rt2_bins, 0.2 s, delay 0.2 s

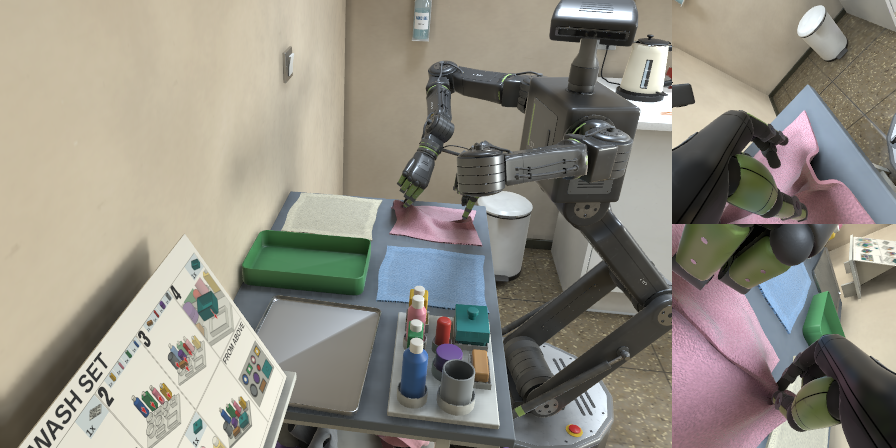R 413 -92 63, 43 -11 -90, 22 97 -1, 0, tips 16 44 122, 16 60 124, 7 45 63, -10 43 56, -22 42 51. L 250 -53 61, 20 -5 -98, 22 98 -1, 55, tips 11 -7 127, 21 -91 128, 5 -63 116, -10 -42 58, -22 -42 52. Base. Camera 690 1441 818, -5 -88 -47, -100 5 1

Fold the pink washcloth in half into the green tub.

0 128 128 128 128 128 128 255 128 128 128 128 128 128 128 128 128 128 128 128 128 128 128 128 128 128 128 128 128 0 128 128 128 128 128 128 128 123 128 128 128 129 128 128 130 128 128 128
